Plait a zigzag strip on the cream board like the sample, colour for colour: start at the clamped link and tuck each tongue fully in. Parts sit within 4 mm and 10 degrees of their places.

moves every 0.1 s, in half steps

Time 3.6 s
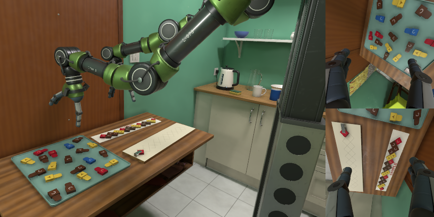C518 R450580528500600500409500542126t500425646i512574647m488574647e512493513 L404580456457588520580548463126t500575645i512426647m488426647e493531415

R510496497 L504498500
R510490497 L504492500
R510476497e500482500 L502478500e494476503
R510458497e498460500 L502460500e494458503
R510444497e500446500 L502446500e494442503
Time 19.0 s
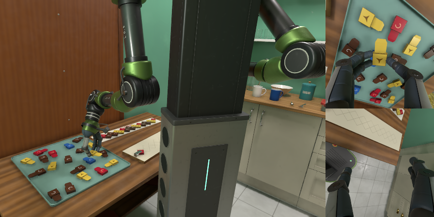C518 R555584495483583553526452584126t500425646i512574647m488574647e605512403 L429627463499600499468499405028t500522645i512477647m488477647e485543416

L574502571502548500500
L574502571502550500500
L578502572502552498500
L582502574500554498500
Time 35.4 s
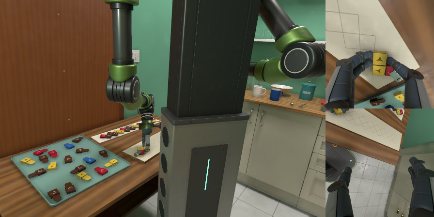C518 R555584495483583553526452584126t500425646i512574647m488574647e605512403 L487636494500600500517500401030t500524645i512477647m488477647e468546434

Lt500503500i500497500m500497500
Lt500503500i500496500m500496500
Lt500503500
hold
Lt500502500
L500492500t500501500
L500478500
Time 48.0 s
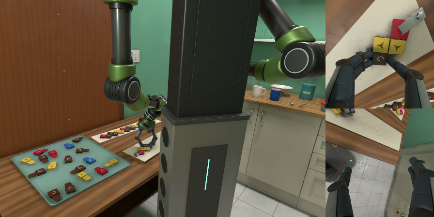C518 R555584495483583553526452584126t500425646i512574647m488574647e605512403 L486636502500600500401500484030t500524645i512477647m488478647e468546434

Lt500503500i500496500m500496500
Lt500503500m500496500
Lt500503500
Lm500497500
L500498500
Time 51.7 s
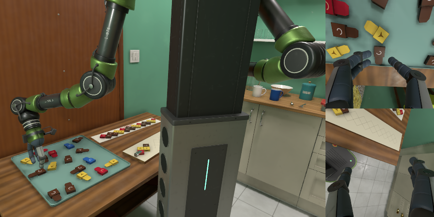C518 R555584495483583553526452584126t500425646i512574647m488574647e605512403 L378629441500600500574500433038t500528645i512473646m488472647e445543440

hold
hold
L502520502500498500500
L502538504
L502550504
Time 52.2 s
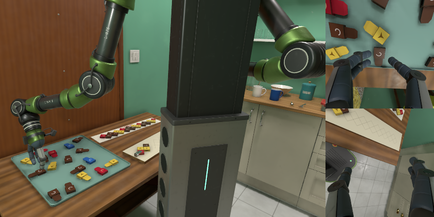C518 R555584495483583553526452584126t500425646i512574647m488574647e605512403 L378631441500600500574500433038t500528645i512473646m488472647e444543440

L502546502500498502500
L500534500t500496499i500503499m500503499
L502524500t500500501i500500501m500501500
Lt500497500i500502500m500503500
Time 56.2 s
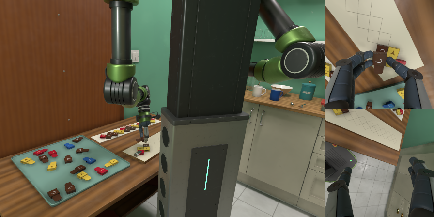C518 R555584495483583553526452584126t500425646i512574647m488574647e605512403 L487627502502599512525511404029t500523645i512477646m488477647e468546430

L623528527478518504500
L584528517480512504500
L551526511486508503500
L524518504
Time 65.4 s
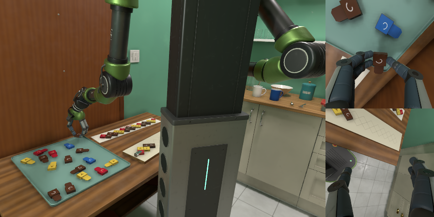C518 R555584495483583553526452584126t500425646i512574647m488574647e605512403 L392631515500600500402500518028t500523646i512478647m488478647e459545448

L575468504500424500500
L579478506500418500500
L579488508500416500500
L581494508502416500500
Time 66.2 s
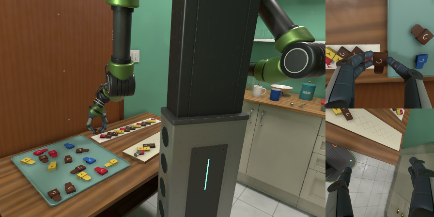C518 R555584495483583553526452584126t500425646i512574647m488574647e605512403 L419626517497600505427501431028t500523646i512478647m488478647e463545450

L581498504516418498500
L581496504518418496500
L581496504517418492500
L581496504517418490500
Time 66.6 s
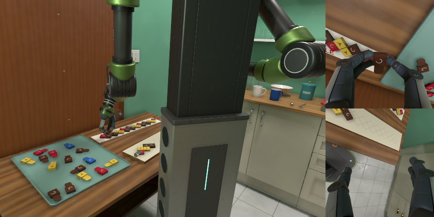C518 R555584495483583553526452584126t500425646i512574647m488574647e605512403 L432626518494599513466510406028t500523646i512478647m488478647e465545448

L579498504515418486500
L581498504512418485500
L579498506510418483500
L581498508508418481500
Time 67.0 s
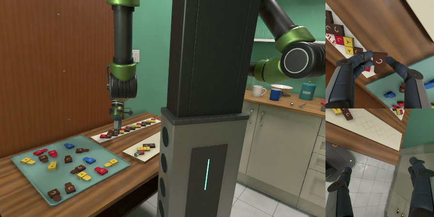C518 R555584495483583553526452584126t500425646i512574647m488574647e605512403 L445626519494598517513518402028t500523646i512478647m488478647e466546446

L581500508504420479500
L581500506502420480500
L579502506498418480500
L579502506494418481500
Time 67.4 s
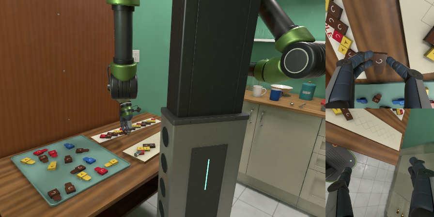C518 R555584495483583553526452584126t500425646i512574647m488574647e605512403 L459626520497599515556514419028t500523646i512478647m488478647e467546444

L579502508490418483500
L579504508488418485500
L579504510485418488500
L579506508485418489500
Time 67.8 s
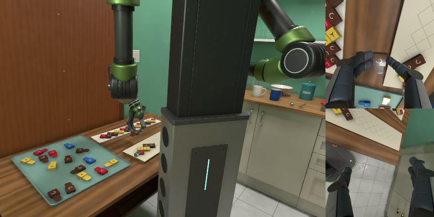C518 R555584495483583553526452584126t500425646i512574647m488574647e605512403 L472627521499600507588504452028t500523646i512478647m488478647e468546444

L579508508485418493500
L579512506489418495500
L573518507494424497500
L565520503496434498500
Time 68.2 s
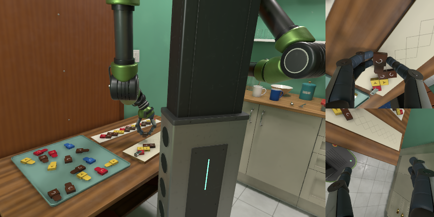C518 R555584495483583553526452584126t500425646i512574647m488574647e605512403 L484629523499600500600501495028t500523646i512478647m488478647e468546442

L549524503500448498500
L534524502500464498500
L518518500502480500500
L508510499
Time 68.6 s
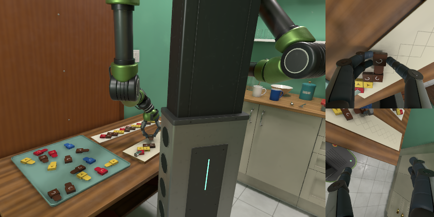C518 R555584495483583553526452584126t500425646i512574647m488574647e605512403 L490632523500600500599500515028t500523646i512478647m488478647e469546440

hold
hold
L498500498500500498500
hold
hold
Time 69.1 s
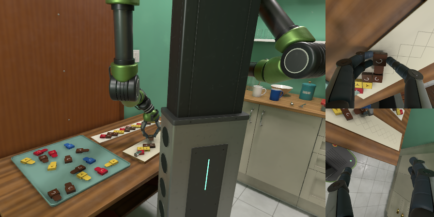C518 R555584495483583553526452584126t500425646i512574647m488574647e605512403 L490633523500600500599500516028t500523646i512478647m488478647e469546439

L500500500
L502506498
L502516496500502502500
L503524490500504502500
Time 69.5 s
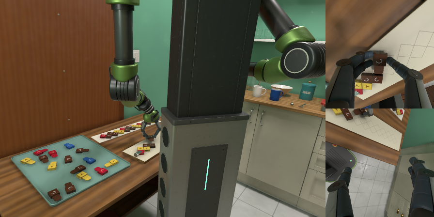C518 R555584495483583553526452584126t500425646i512574647m488574647e605512403 L490634522500600500599500515028t500523646i512478647m488478647e469546440

L503522488
L503514486
L502508480
L503502474
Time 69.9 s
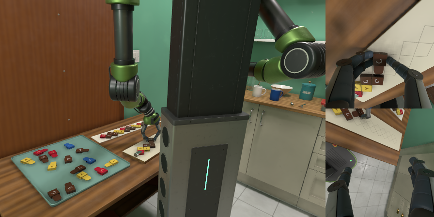C518 R555584495483583553526452584126t500425646i512574647m488574647e605512403 L491636520499600500599500514028t500523646i512478647m488478647e469546439

L505502467
L506500463
L506500463
L505500469
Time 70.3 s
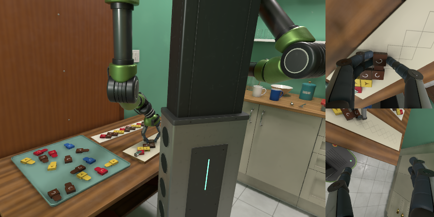C518 R555584495483583553526452584126t500425646i512574647m488574647e605512403 L492636514500600500599500514028t500523646i512478647m488478647e468546434

L502500478
L501500486
hold
hold
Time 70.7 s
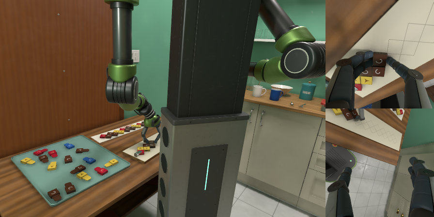C518 R555584495483583553526452584126t500425646i512574647m488574647e605512403 L492636512499600500599500514028t500523646i512478647m488478647e468546431

hold
L500500498
hold
L500500496
L502500496
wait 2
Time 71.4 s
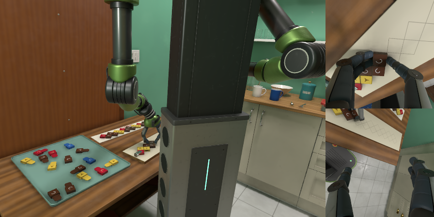C518 R555584495483583553526452584126t500425646i512574647m488574647e605512403 L492636511499600500599500514028t500523646i512478647m488478647e468546430

hold
Lt500496498i500503499m500503499
Lt500499500i500501500m500501500
Lt500501500i500499500m500499500
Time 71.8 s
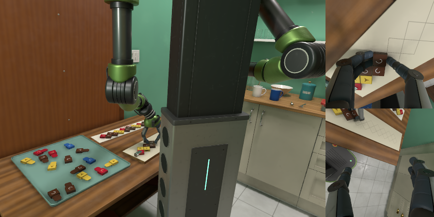C518 R555584495483583553526452584126t500425646i512574647m488574647e605512403 L492636511499600500599501514029t500524645i512477647m488478647e468546430

Lt500502500i500498500m500498500
Lt500504500i500496500m500496500
Lt500504500i500496500m500496500
hold
Lt500502500
L498498500
L498486500
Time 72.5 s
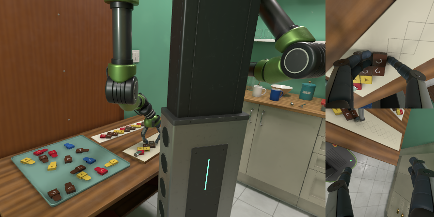C518 R555584495483583553526452584126t500425646i512574647m488574647e605512403 L492636512499600500599501514039t500528645i512473647m488473647e468546430

L494472499
L473460493500496500500
L446456485500492500500
L409462475500486500500
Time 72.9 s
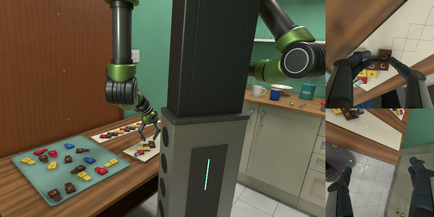C518 R555584495483583553526452584126t500425646i512574647m488574647e605512403 L487630510500600500599500517039t500529646i512473647m488473647e468546427

L382470468500484500500
L368482463500482500500
L364490464500480500500
L363496462498480500500
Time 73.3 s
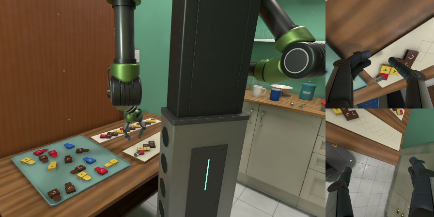C518 R555584495483583553526452584126t500425646i512574647m488574647e605512403 L466627505501600501596499527039t500529645i512472647m488473647e472545421

L362500464498480502500
L357500462498480502500
L353502463498480502500
L347500459498478502500
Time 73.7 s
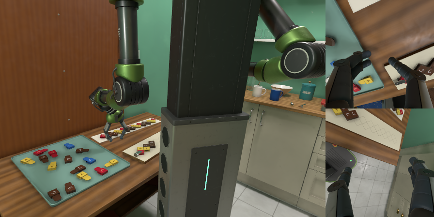C518 R555584495483583553526452584126t500425646i512574647m488574647e605512403 L443627498501600500593499538039t500529645i512472647m488473647e476545425

L341500458498478502500
L335500457500476502500
L331500457500476502500
L329500455498476502500
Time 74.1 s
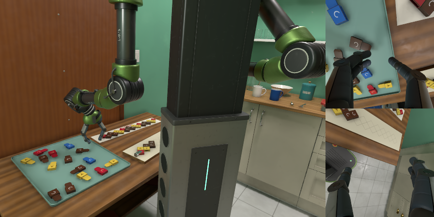C518 R555584495483583553526452584126t500425646i512574647m488574647e605512403 L420627492501600501587499548039t500529645i512472647m488473647e470546434

L329500455498476502500
L329502455498476502500
L333504455498476502500
L347506459498478502500
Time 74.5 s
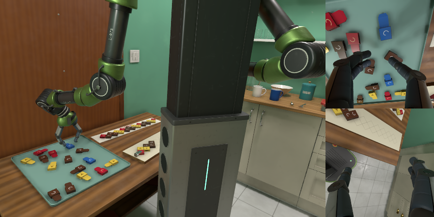C518 R555584495483583553526452584126t500425646i512574647m488574647e605512403 L389628484500600500579499561039t500529645i512472647m488473647e453545442

L370506465498480502500
L405508474498486502500
L438508482
L469506489500496502500
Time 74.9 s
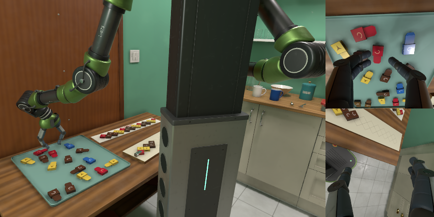C518 R554584495483583553526452584126t500425646i512574647m488574647e605512403 L373629480500600500574500567039t500529645i512472647m488473647e437540445

L487502495
hold
hold
hold
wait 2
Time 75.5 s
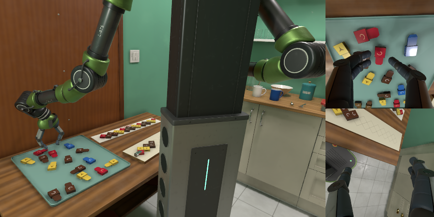C518 R555584495483583553526452584126t500425646i512574647m488574647e605512403 L372629480499600500574500568039t500529645i512472647m488473647e435540445

hold
hold
L489506487496500502500
L473512475494500505500
L462518466493502507500
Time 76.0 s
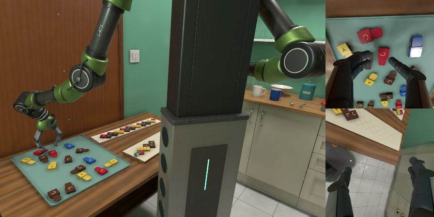C518 R555584495483583553526452584126t500425646i512574647m488574647e605512403 L369631477498600498574503568039t500529645i512472647m488473647e434539446

L460520466495502507500
L467520471494502505500
L476520478496500504500
L486518485
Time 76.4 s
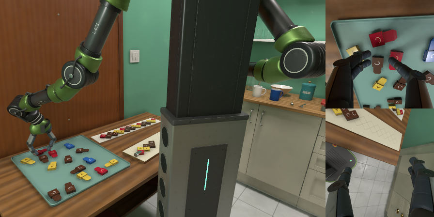C518 R554584495483583553526452584126t500425646i512574647m488574647e605512403 L364634473495600496574506567039t500529645i512472647m488473647e427536446

L495518492498500502500
L500514498
L502510500
L502504502
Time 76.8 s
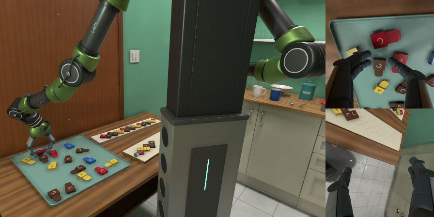C518 R555584495483583553526452584126t500425646i512574647m488574647e605512403 L363637472495600495574507567039t500528645i512472647m488473647e425535446

L506500503
L511500507
L513498507
L511498507
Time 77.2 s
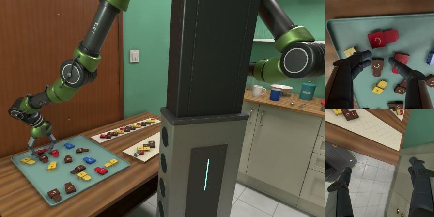C518 R555584495483583553526452584126t500425646i512574647m488574647e605512403 L364637473495600495574507567039t500528645i512472647m488473647e426535446

L509498505
L506496503
L506494503
L513488509
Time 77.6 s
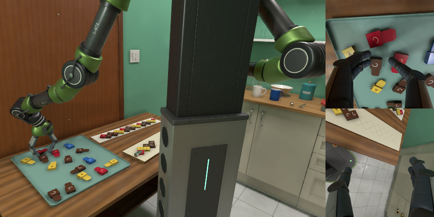C518 R555584495483583553526452584126t500425646i512574647m488574647e605512403 L365637474495600495574507567039t500528645i512472647m488473647e427536446

L524484520
L544480538505500493500
L557482548509500489500
L548486539509500489500
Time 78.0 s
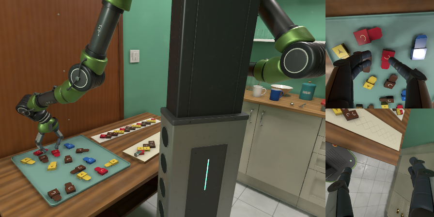C518 R555584495483583553526452584126t500425646i512574647m488574647e605512403 L372634480498600498574503567039t500528645i512472647m488473647e433539446

hold
hold
L504500502
hold
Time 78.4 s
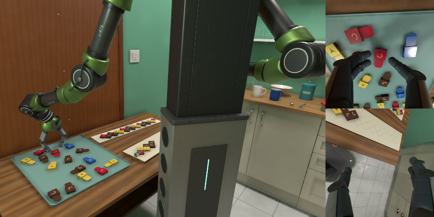C518 R555584495483583553526452584126t500425646i512574647m488574647e605512403 L374633481500600499574500567039t500528645i512472647m488473647e435539447

hold
L502502502500504500500
L504504504500510500500
L504506504500512500500
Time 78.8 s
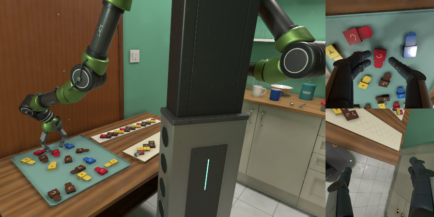C518 R555584495483583553526452584126t500425646i512574647m488574647e605512403 L375634482500600499576500565039t500528645i512472647m488473647e434539447

L504510504500512502500
L502518502
L502528500t500499500i500501500m500501500
L502526500t500496499i500504499m500504499
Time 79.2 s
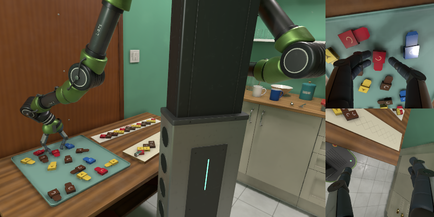C518 R555584495483583553526452584126t500425646i512574647m488574647e605512403 L375637482500600500579501561038t500528645i512473647m488473647e432538448

L502522500t500499500i500501500m500501500
Li500501500
hold
hold
Lt500496500i500504500m500504500
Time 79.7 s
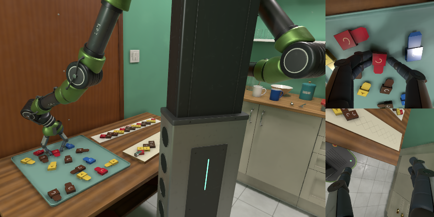C518 R555584495483583553526452584126t500425646i512574647m488574647e605512403 L375639482500600500579501561035t500527645i512474647m488474647e430537449

Li500505500m500505500
Lt500495500i500505500
L502502498t500499500i500501500m500501500
Lt500496499i500503499m500503499
Lt500495499
Lt500494499i500504499m500504499
Lm500504499
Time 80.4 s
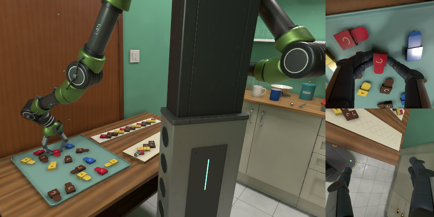C518 R555584495483583553526452584126t500425646i512574647m488574647e605512403 L375639482500600500579500561029t500523645i512478647m488478647e430537449

hold
L502502500500500500500
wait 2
L502486500
L502472500
L510458501500504500500
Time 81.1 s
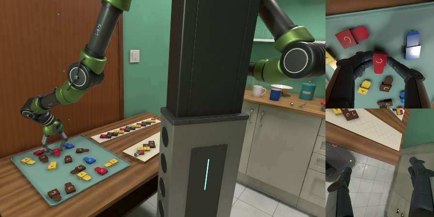C518 R554584495483583553526452584126t500425646i512574647m488574647e605513403 L375637482500600500579500561029t500523646i512478647m488478647e431538448

L527452505500512500500
L566450515500528500500
L603452526500544500500
L638462532500558500500
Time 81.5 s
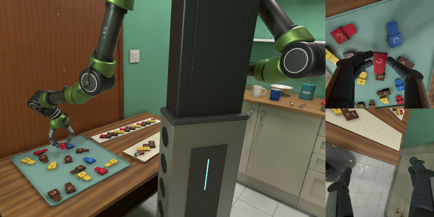C518 R554584495483583553526452584126t500425646i512574647m488574647e605512403 L383630484500600500586500551029t500523646i512478647m488478647e442542446

L657474536500566500500
L665486537500570500500
L667494537500572498500
L667498537500572498500
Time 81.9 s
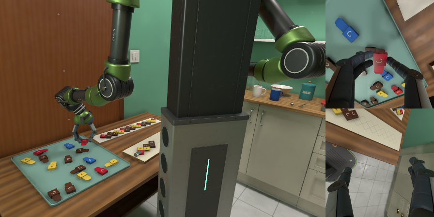C518 R555584495483583553526452584126t500425646i512574647m488574647e605512403 L412627491499600500600501510029t500523646i512478647m488478647e460546442

L665500537500570498500
L659500536500568498500
L652500535500566498500
L646500533502564498500
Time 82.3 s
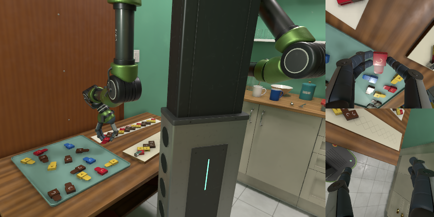C518 R555584495483583553526452584126t500425646i512574647m488574647e605512403 L438627497499600499596501471029t500523646i512478647m488478647e469546436

L640500532502560498500
L636500532502558498500
L634500532500558498500
L634500532500558498500
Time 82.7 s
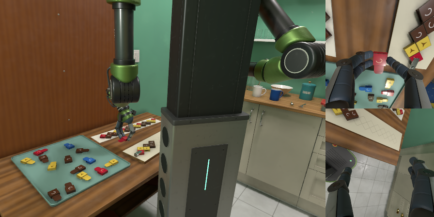C518 R555584495483583553526452584126t500425646i512574647m488574647e605512403 L461627502499600500581501441029t500523646i512478647m488478647e469546433

L636502534500558498500
L640502534500560498500
L644502535500562498500
L651504537500564498500
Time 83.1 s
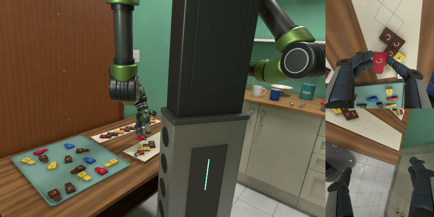C518 R555584495483583553526452584126t500425646i512574647m488574647e605512403 L484627508499600500556500417029t500523646i512478647m488478647e469546439

L655508538500566498500
L647516537500562498500
L628520531500554496500
L593524523500538496500
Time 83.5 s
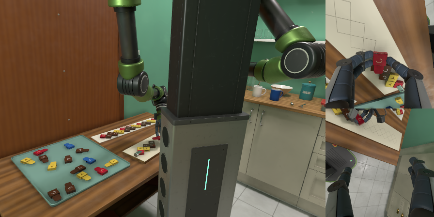C518 R555584495483583553526452584126t500425646i512574647m488574647e605512403 L507630513499600500525500403029t500523646i512478647m488478647e474545453

L558524514500524498500
L529516507502512498500
hold
hold
